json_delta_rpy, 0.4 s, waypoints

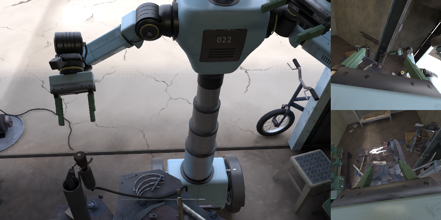R 384 -436 403, 80 11 -59, 13 -99 -1, 70. L 303 77 630, 43 -90 -7, -89 -44 13, 110. Camera 909 -221 989, -68 3 -73, 4 100 0

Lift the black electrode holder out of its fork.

{"right": {"position": {"x": 11.6, "y": -1.2, "z": -37.7}, "rotation": {"roll": -1.0, "pitch": 3.3, "yaw": -1.8}}, "left": {"position": {"x": -0.2, "y": 0.0, "z": -0.1}}}
